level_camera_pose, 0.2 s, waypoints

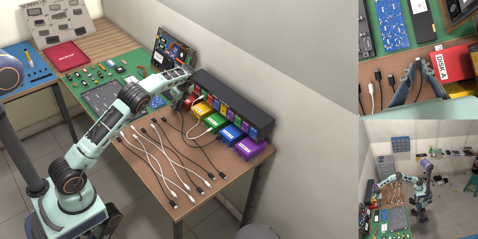R -30 1057 1210, -19 94 28, 79 -3 62, 22. Base. Camera 1082, -1 69 72, 100 1 0
R493764553481594528579497562022 B500500500

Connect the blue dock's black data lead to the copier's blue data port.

R493764553479594528579500562023
